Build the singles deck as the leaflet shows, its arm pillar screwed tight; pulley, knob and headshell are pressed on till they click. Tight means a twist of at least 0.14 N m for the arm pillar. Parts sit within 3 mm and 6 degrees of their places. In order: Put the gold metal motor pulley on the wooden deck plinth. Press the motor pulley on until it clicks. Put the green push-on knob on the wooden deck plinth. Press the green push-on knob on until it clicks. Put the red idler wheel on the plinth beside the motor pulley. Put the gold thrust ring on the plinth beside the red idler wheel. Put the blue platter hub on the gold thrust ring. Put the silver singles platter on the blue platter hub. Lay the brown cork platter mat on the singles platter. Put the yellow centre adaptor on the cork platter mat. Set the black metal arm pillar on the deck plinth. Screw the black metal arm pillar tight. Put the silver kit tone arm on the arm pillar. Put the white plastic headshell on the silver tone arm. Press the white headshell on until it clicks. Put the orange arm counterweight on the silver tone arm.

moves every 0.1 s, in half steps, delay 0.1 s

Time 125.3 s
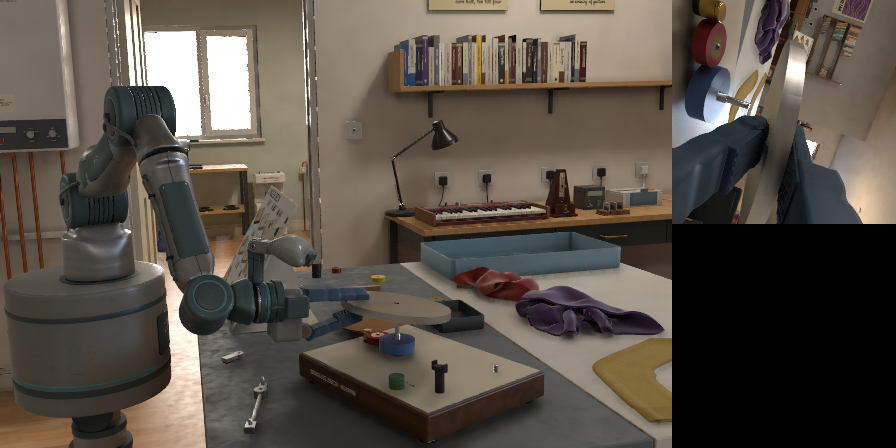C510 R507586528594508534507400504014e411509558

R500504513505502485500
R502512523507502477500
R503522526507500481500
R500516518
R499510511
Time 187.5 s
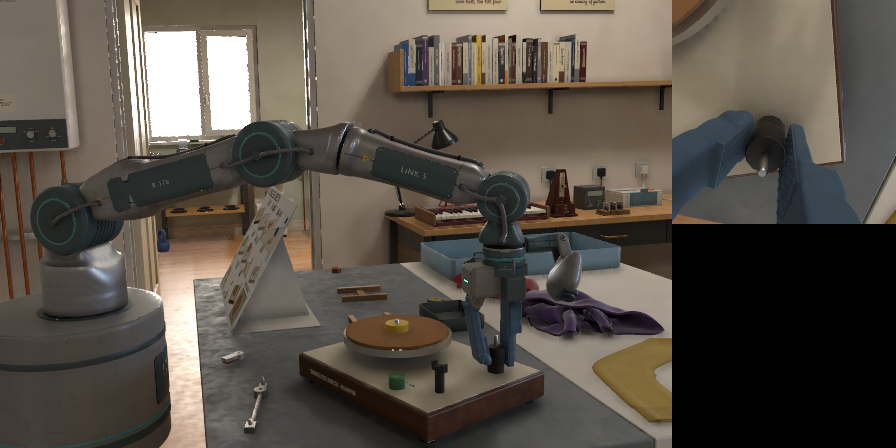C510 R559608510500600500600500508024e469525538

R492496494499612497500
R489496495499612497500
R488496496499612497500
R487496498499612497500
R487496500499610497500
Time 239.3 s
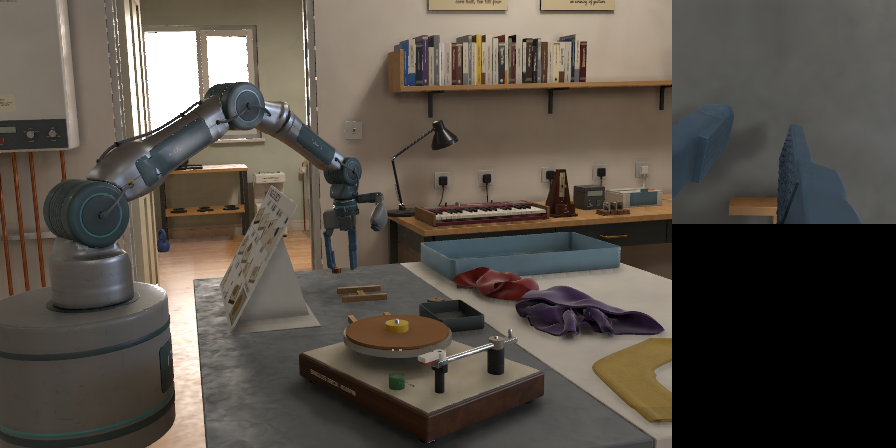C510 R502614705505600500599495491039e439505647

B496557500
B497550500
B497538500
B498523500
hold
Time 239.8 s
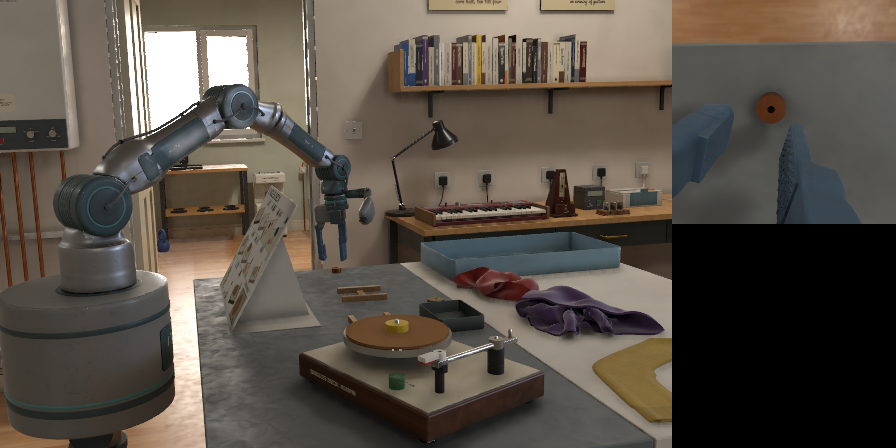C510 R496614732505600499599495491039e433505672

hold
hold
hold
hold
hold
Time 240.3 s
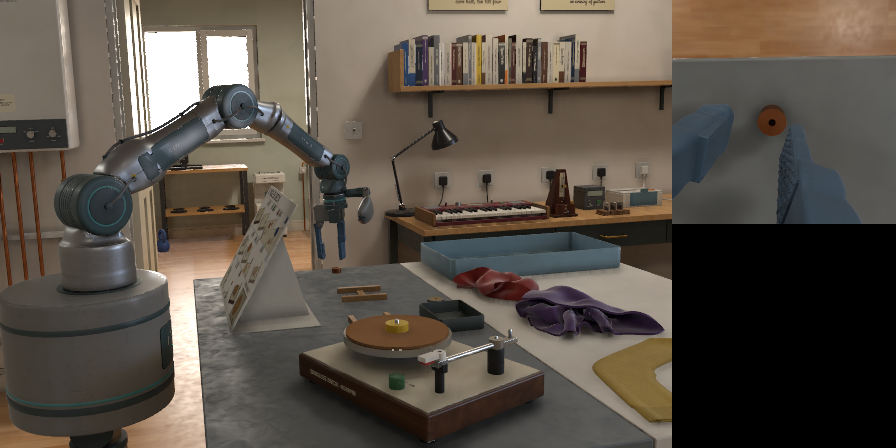C510 R496614734505600499599495491039e432505675

hold
R501506498
R503516499
R503522499
R504522497
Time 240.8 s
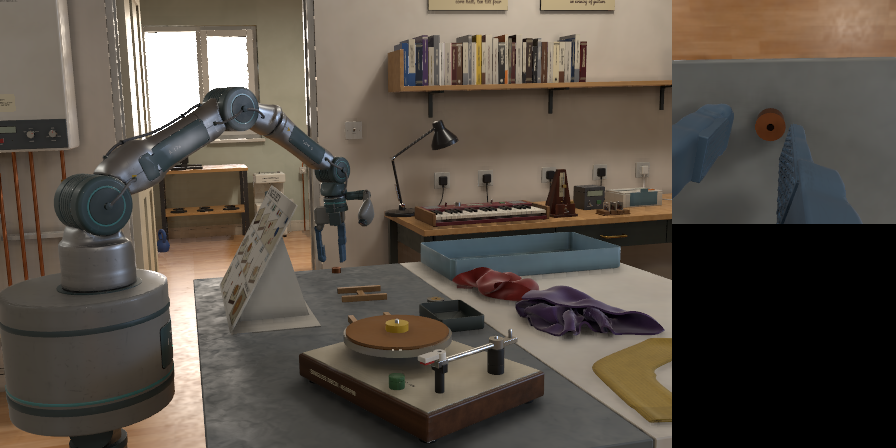C510 R496617734505600499599495491039e433507675

R504520497501500498500
R501518498
R498516499
R498514499
R499510497
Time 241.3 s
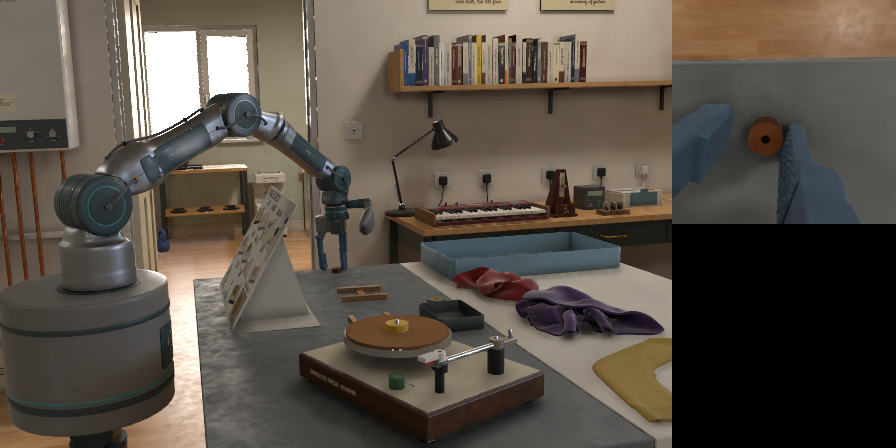C510 R497622734505600499599495491039e434510676

R499504497
hold
hold
R499498497500500500480
hold
hold
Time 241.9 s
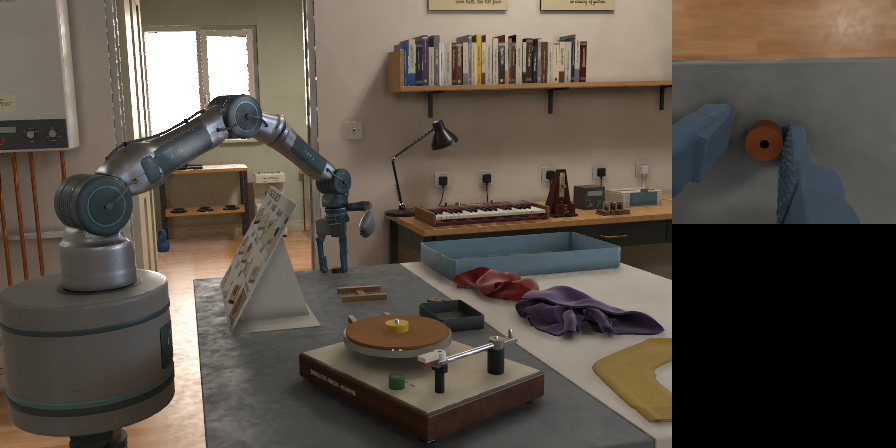C510 R497624734505600499599495491037e435511676

hold
hold
R498496499500500500495
R497490496
R497476496
R499454497
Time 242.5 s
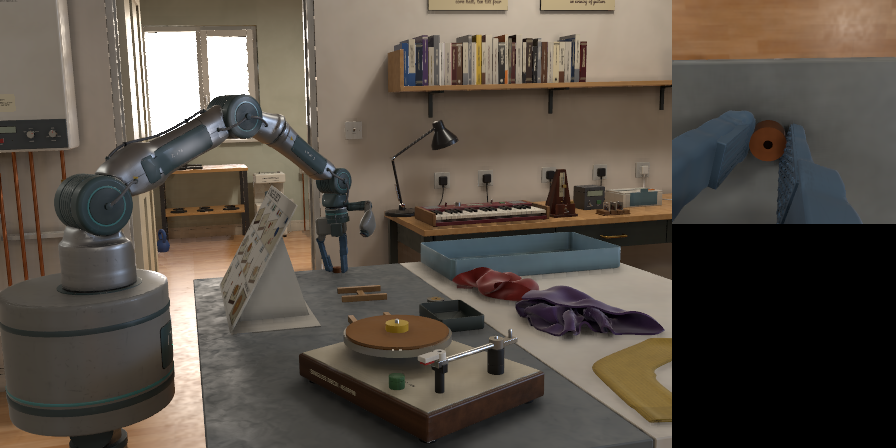C510 R497623734505600499599495491023e435511676

R498436499
R498442499
R498466499
hold
R499498497
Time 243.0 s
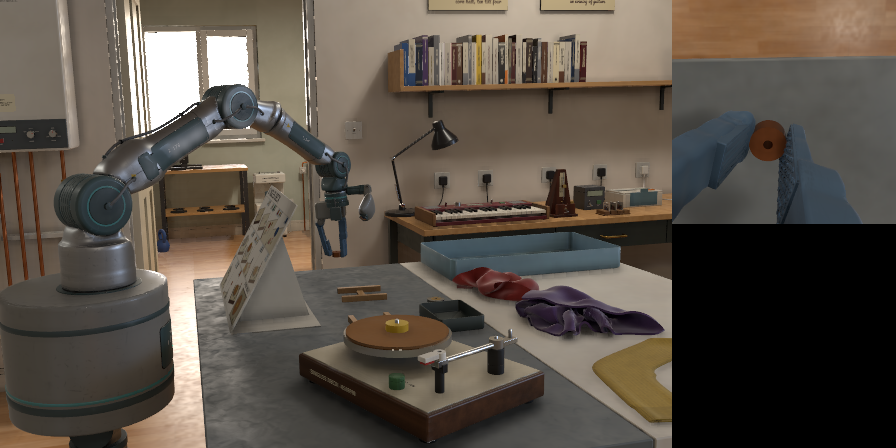C510 R497612734505600499599495491023e433505674

hold
B500497500
B501489500
B502476501
B502463501
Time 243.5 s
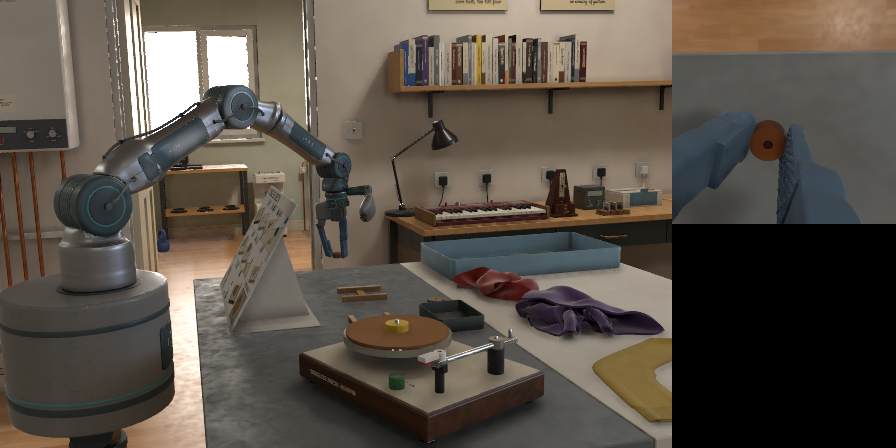C510 R498613731505600499599495491023e433505673

B502452501
B503443500
B504437501
B504433501
B504433501
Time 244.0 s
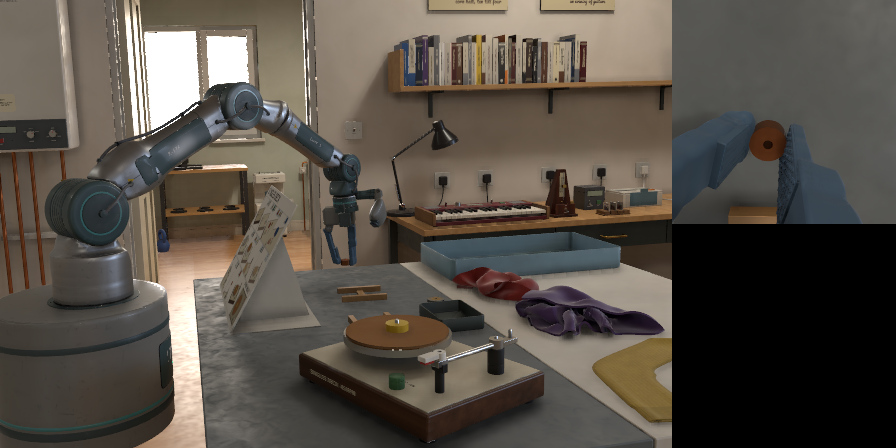C510 R504613704505600499599495491023e438505648

B504436501
B504442501
B503449500
B502459500
B501472500
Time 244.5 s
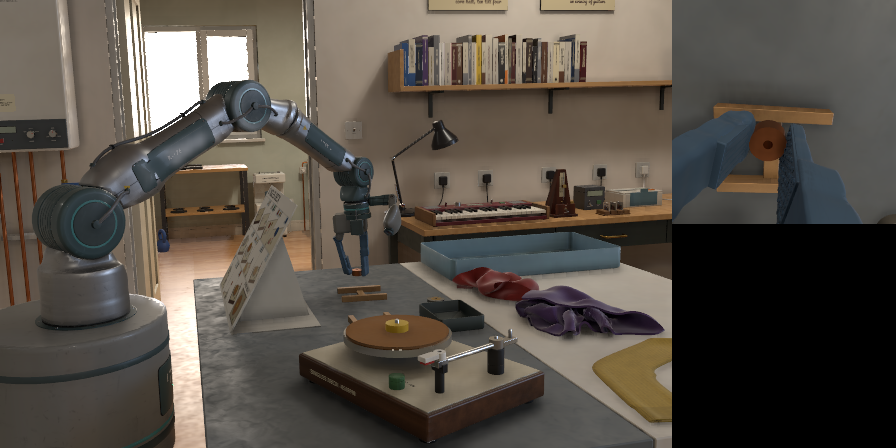C510 R510613675505600499600495492023e445506618

B501485500
R497498501
hold
hold
hold
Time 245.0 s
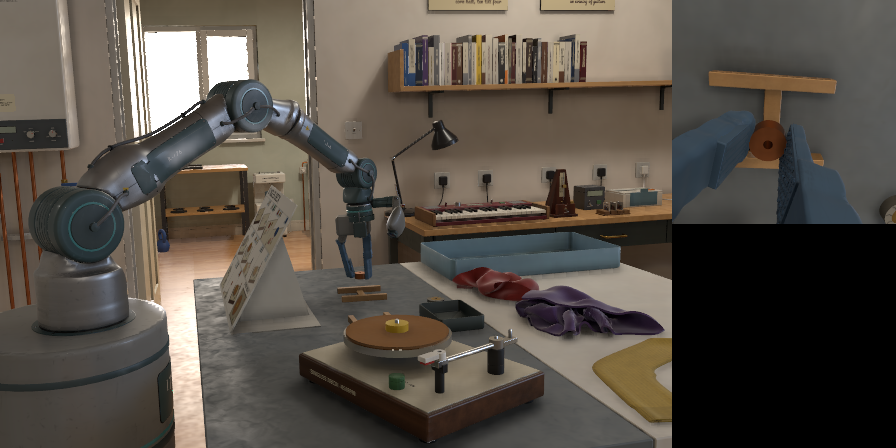C510 R511613670505600499600495492023e447506610

R499492493
R502478483500502500500
R507462468500506500500
R518454442500510500500
R524458416500512500500
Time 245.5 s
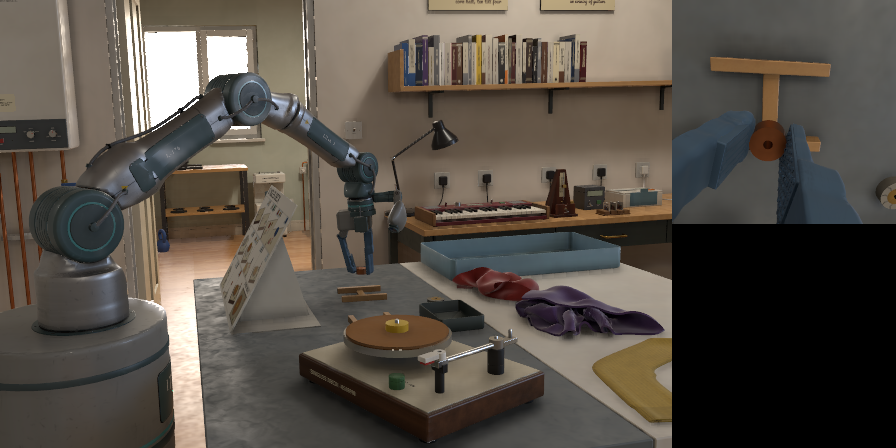C510 R512608665505600499599495489023e447502608

R532462395500514500500
R535466385500516500500
R538472380500516500500
R537474377497516501500
R537476377497516501500
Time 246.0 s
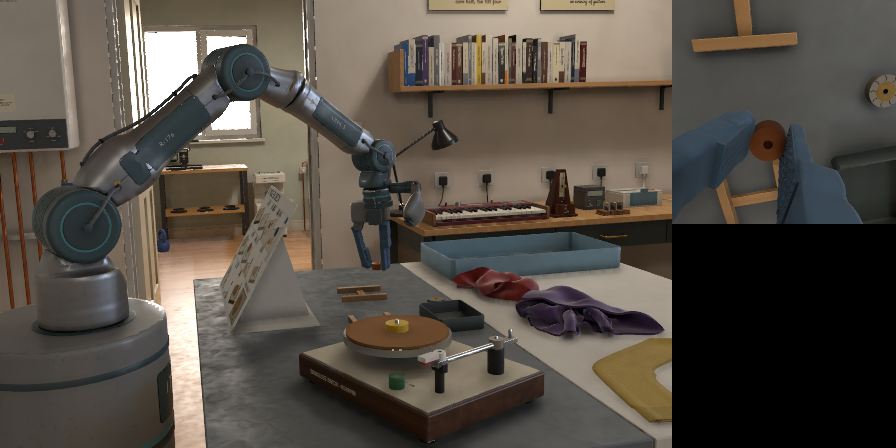C510 R521600638505600499597495476023e448490593

R537478377498516499500
R537482377498514499500
R537482377498514499500
R538484376498516499500
R539484377498516499500
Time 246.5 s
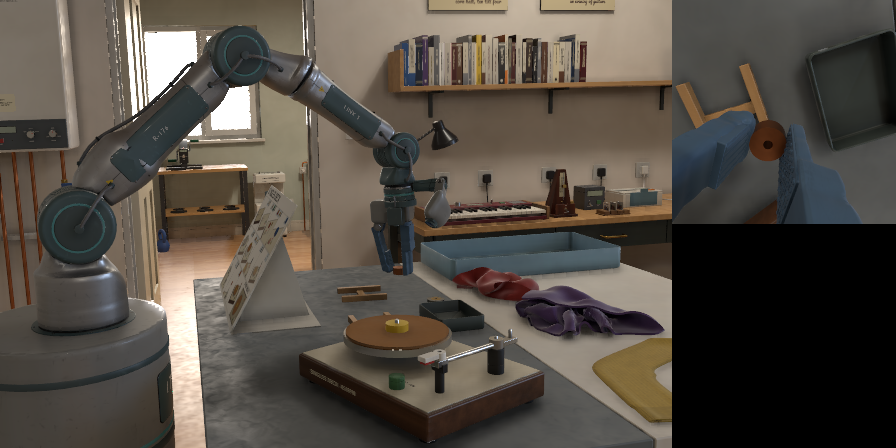C510 R531596606505600498593495463023e451484577

R537484377498516499500
R537486377498514499500
R537486377500514500500
R537488377500514500500
R537488377498516499500
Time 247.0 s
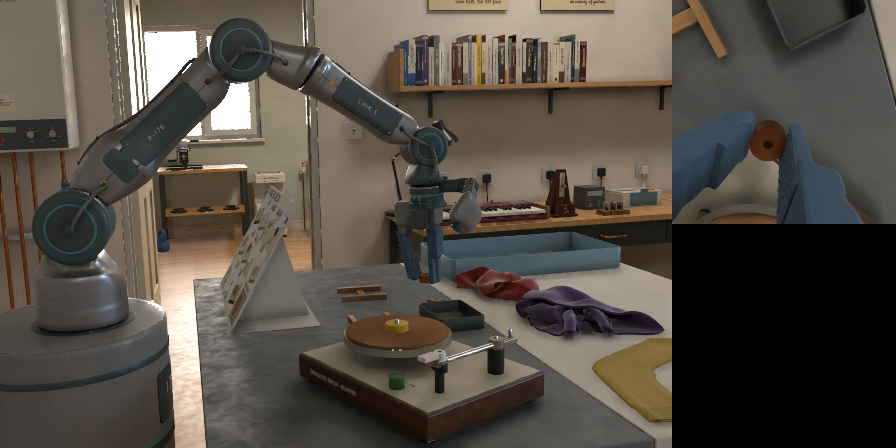C510 R541592575505600498587495450023e455483562

R535488377498516499500
R537488377498514499500
R537490377498514499500
R536492379498514499500
R534492378498514499500
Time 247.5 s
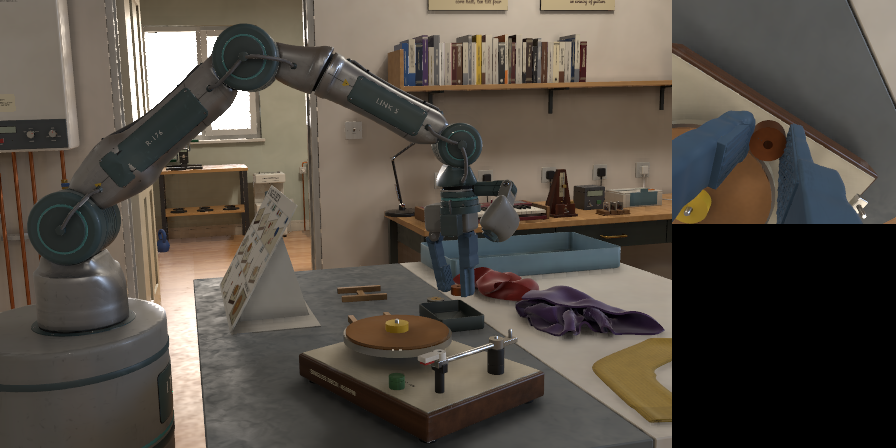C510 R551590543504600497579495439023e460487547

R532492382498514499500
R530496390498514499500
R527502406498512499500
R521508421498510499500
R514514445498506499500
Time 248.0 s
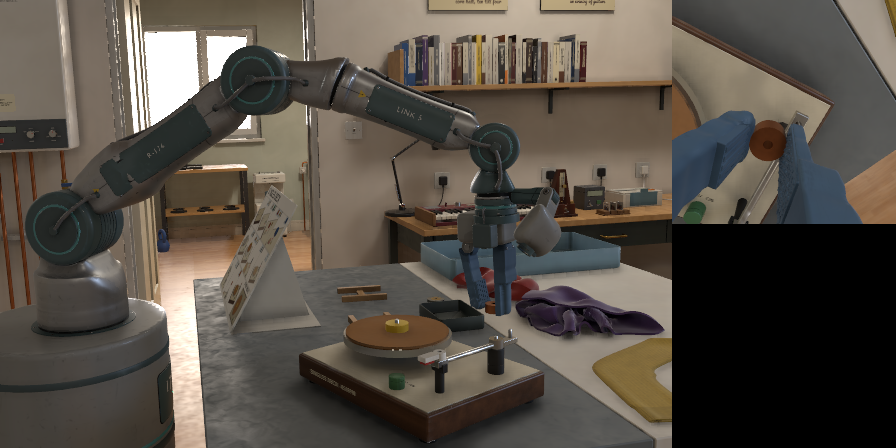C510 R559591514504600496572495431023e467497533

R508520466498504499500
R503514486
hold
hold
hold
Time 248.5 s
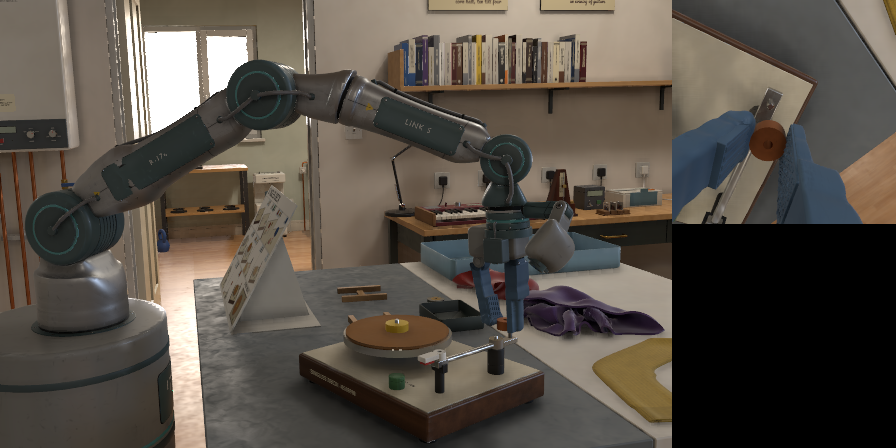C510 R561594507504600495570494429023e469502529

hold
hold
R498496504
R496496507
hold
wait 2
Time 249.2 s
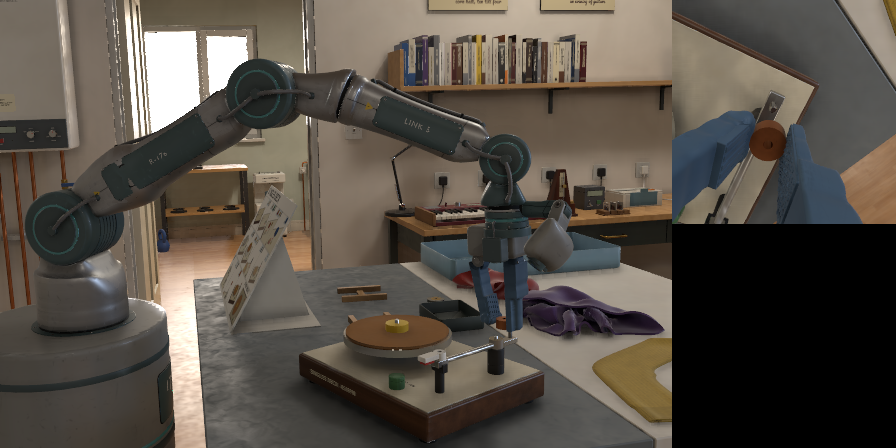C510 R561594508504600495570494429023e469502529

R504498509
R511500519
R512502521
R508502515
R501502507
R498502504
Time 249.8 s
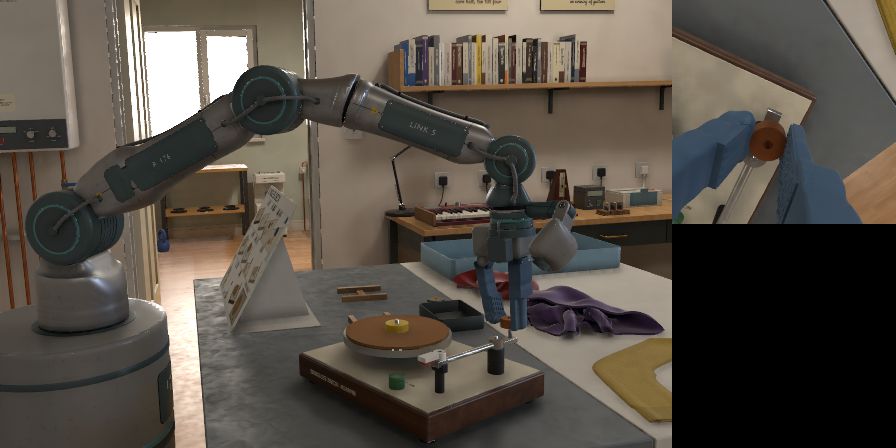C510 R564595511504600495570494429023e471504531

R497502501500500500500
hold
R497500501
R496502503
hold
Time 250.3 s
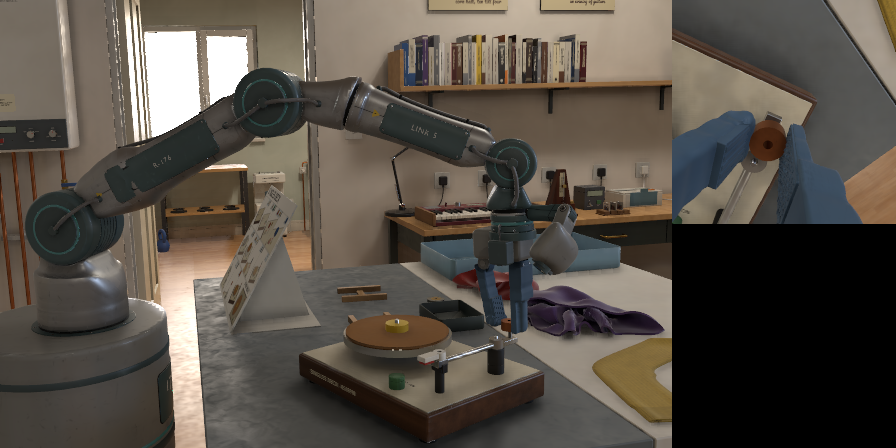C510 R564596512503600495570494429023e471505531

R497504501
hold
R497502501
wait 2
R499502502
hold
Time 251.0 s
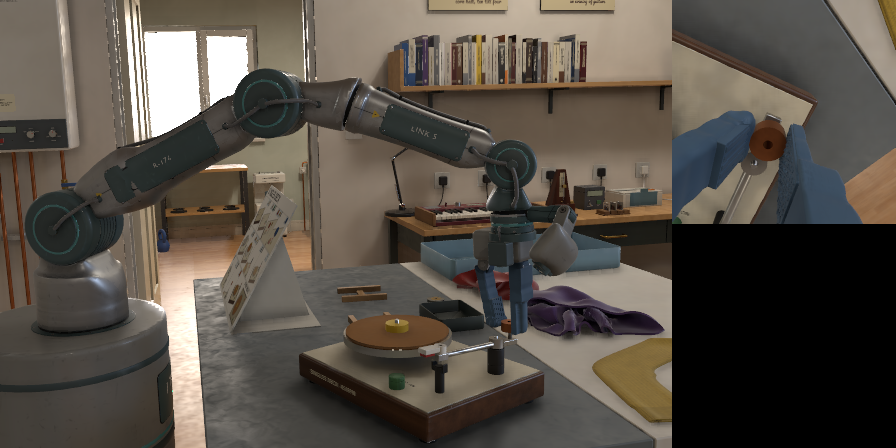C510 R564596512503600496570494429023e472505531

R498502504
hold
R496502504
R494498504
R493494501
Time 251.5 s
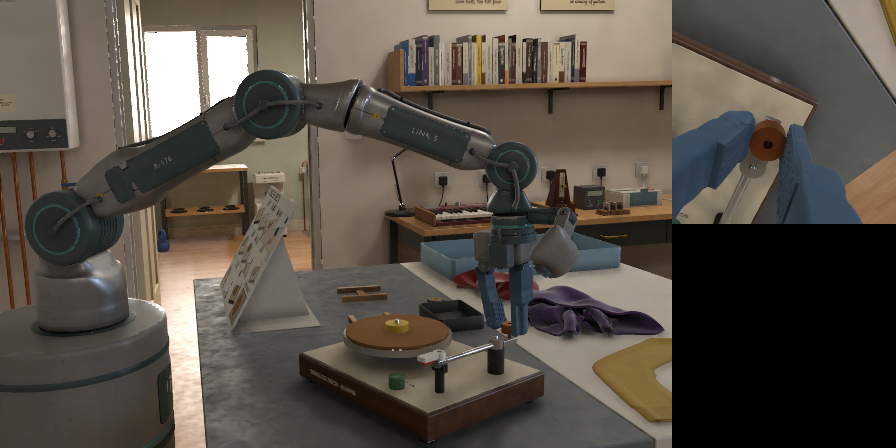C510 R564597512503600495570494429023e472506531

R495494497
hold
R496496498
R498496499
R500496500
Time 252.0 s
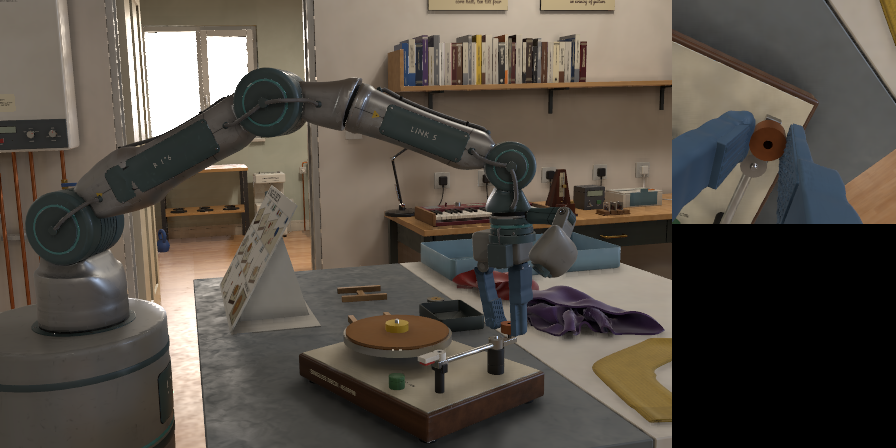C510 R564597512504600496570494429023e471505531

hold
R496496503
hold
hold
hold
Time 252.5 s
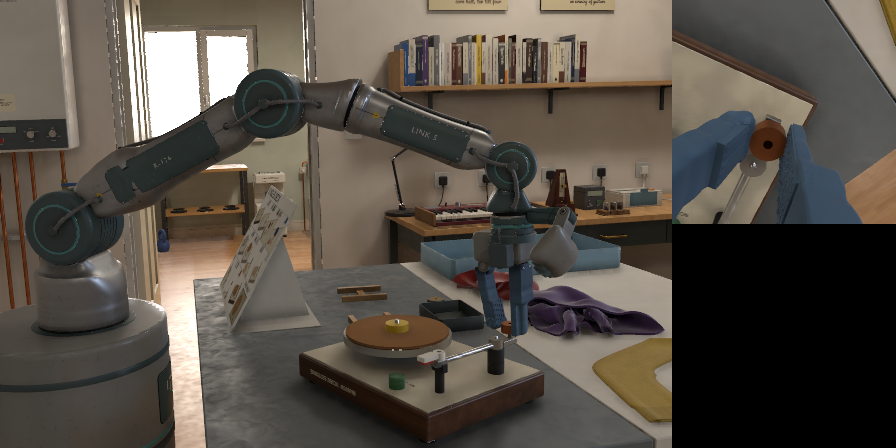C510 R564597512503600495570494429023e472505531

R497502501
R497508501
R497510501
R497508501
hold
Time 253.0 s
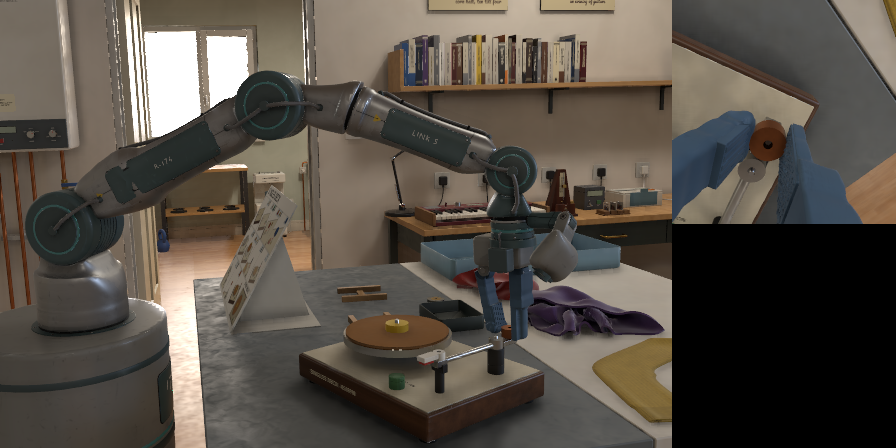C510 R564599512503600495570494429023e472506531

hold
hold
R496498500500500500510
hold
hold
R498496504
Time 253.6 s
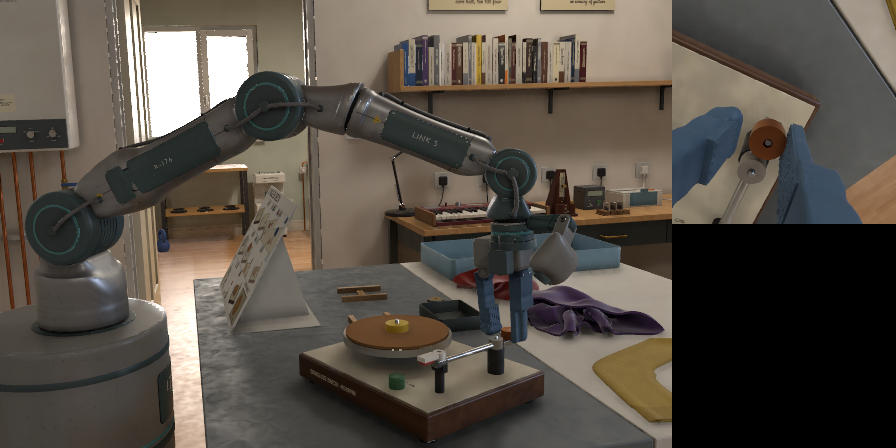C510 R564600511503600496570495429033e472506531

R499494502
R500494500
R498486499
R497472501
R496468503
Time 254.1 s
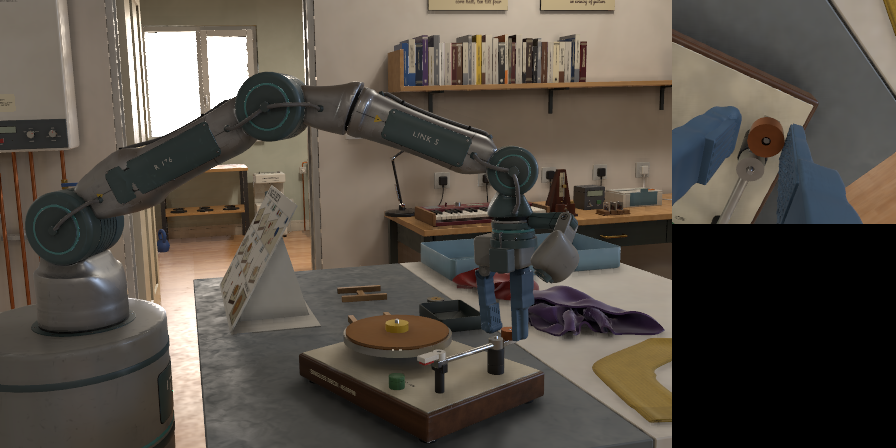C510 R564598511503600496570495429034e472507531

R496480503
hold
hold
hold
R495480502
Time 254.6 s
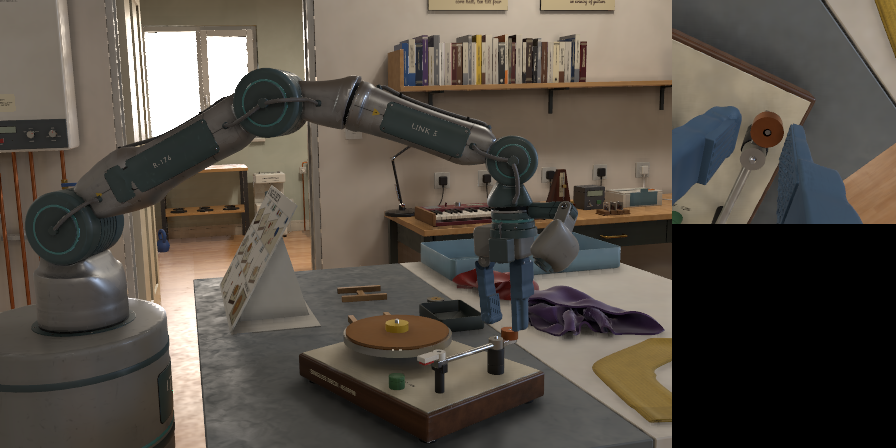C510 R564595511503600496570495429034e471505531

R490460502
R475438505
R460428509
R443422512
R431428513
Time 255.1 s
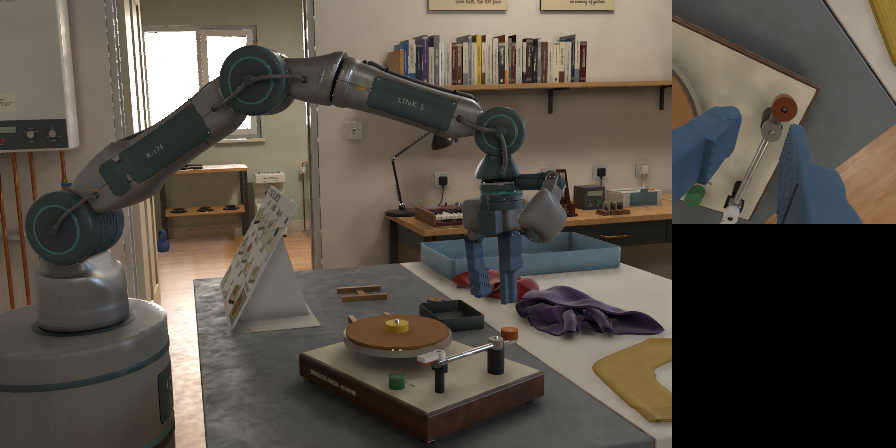C510 R559582512504600495570494429034e466497532

R437444511
R451462509
R475484505
R490494502
hold
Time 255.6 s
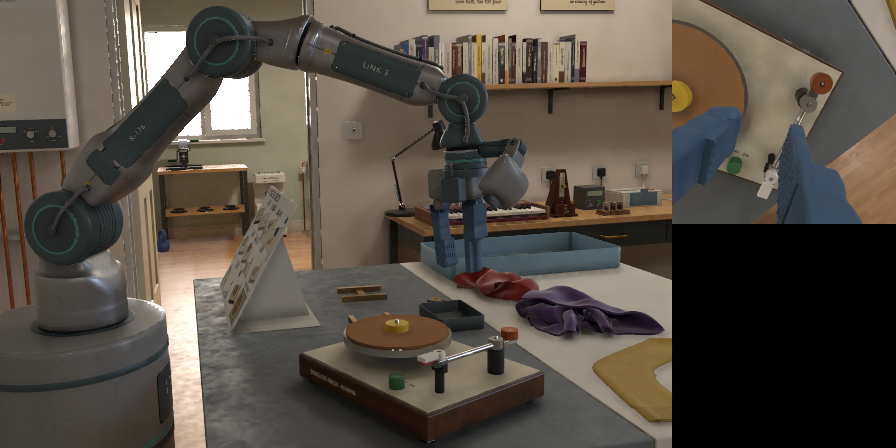C510 R547573514504600495570494429034e454482534

hold
R496496503
hold
hold
hold
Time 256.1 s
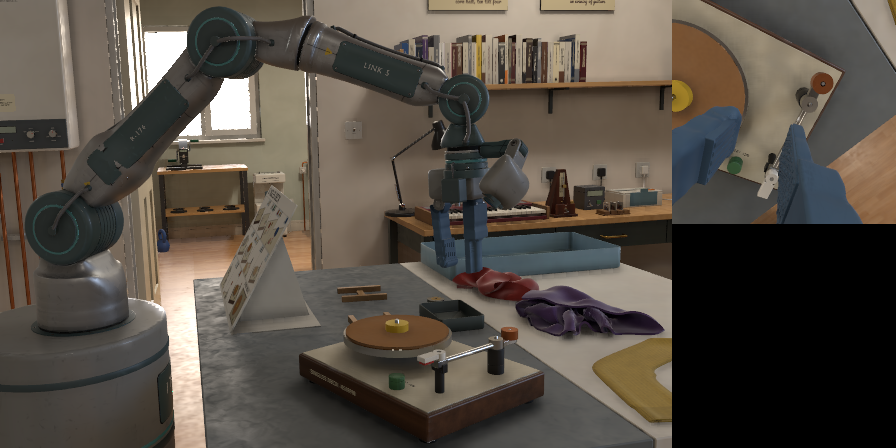C510 R547573514503600496570494429034e454482534

hold
hold
hold
hold
hold
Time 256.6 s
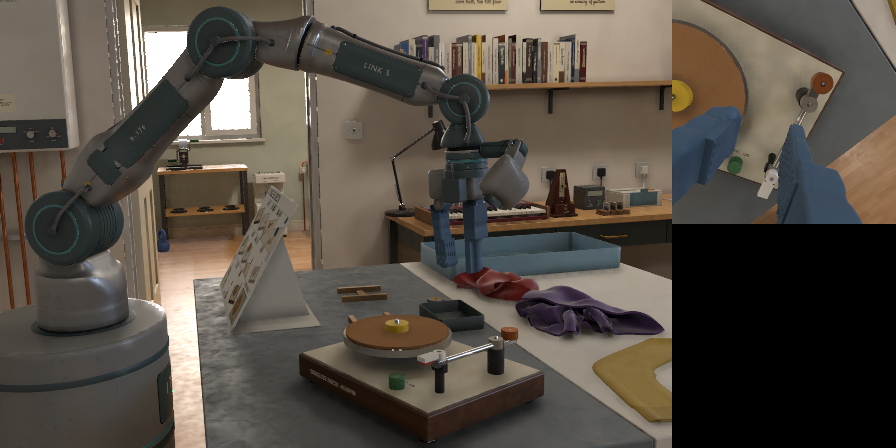C510 R547573514503600496570495429034e454482534

done
